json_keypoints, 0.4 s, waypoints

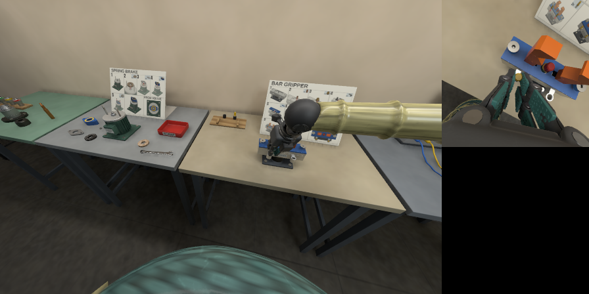R 612 -81 124, 41 10 -91, 25 -97 0, 12. Base. Camera 131 20 532, 72 18 -67, 24 -97 0
{"arm": {"points": [562.5, -93.7, 232.6, 607.8, -65.9, 123.8, 615.8, -97.0, 123.9]}, "base": [0.0, 0.0, 0.000]}

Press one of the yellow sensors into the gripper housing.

{"arm": {"points": [563.5, -93.8, 225.4, 610.3, -71.8, 116.6, 615.3, -91.2, 116.7]}, "base": [0.2, 0.1, 0.001]}
